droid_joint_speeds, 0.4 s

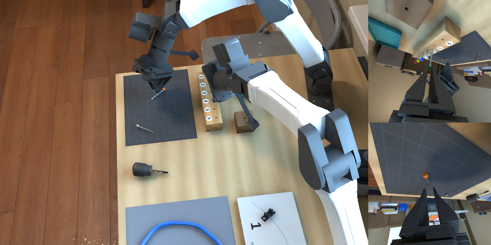R joints -1 33 83 41 69 -40, 534 -270 36, 36 36 -86, -70 72 0, 18. L joints 59 38 68 29 91 1, 361 -192 99, 38 -60 -71, 84 54 0, 9. Camera 364 576 1045, 7 -58 -81, -100 -4 -5

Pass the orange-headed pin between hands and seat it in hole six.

[0.00, 0.00, 0.00, 0.00, 0.00, 0.00, 0.76, 0.00, 0.00, 0.07, -0.07, 0.00, -0.05, 1.00]
